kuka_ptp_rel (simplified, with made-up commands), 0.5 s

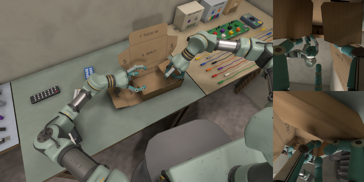R joints 89 44 -93 99 -93 72 31, 514 -113 77, 2 51 -86, -100 1 -1, 10, tips 0 0 146, 17 11 109, -16 10 108. L joints 69 41 -80 89 -46 46 33, 543 20 109, 6 -96 -26, 82 20 -53, 91, tips 0 52 146, 52 -22 146, -45 -26 146. Torso joints 261. Base. Camera 93 215 763, 49 -18 -85, -34 -94 1

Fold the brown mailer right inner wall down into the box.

R: PTP_REL {A1 -0.01, A2 0.03, A3 0.01, A4 0.06, A5 -0.02, A6 -0.02, A7 0.03}
R: GRIP(8.4)
R: SET_index({index_x -1.0, index_y -0.4, index_z 0.2})
L: PTP_REL {A1 -0.02, A2 -0.10, A3 -0.75, A4 0.82, A5 0.76, A6 -0.39, A7 2.97}
L: GRIP(93.7)
L: SET_index({index_x -6.7, index_y -1.8, index_z 1.0})
SET_base({forward 0.1, left 0.1, turn_left 0.04})
